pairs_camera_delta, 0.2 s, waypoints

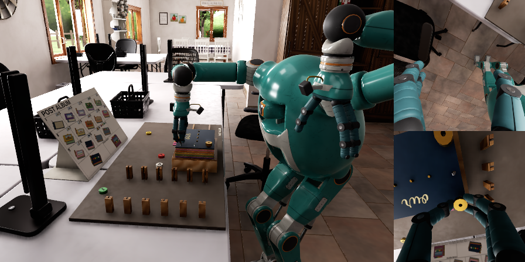R -60 25 1035, -4 94 33, -25 31 -92, 14, tips 0 -16 145, 12 15 146, -12 15 147. L 279 14 599, -1 94 35, -35 -34 88, 126, tips 0 75 145, 12 -74 147, -12 -74 147. Base. Camera 1275, 1 -94 -35

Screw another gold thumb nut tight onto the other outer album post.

R: position x=+0 y=+5 z=+2 rotation rx=+0.6 ry=+0.2 rz=-0.5 grip=-14 thumb thumb_x=+0 thumb_y=+20 thumb_z=-9 index index_x=+0 index_y=-16 index_z=-7 middle middle_x=+0 middle_y=-17 middle_z=-7 | L: position x=+0 y=+0 z=+1 rotation rx=+0.0 ry=-0.1 rz=+0.0 | base forward=+0 left=+0 turn_left=+0.0
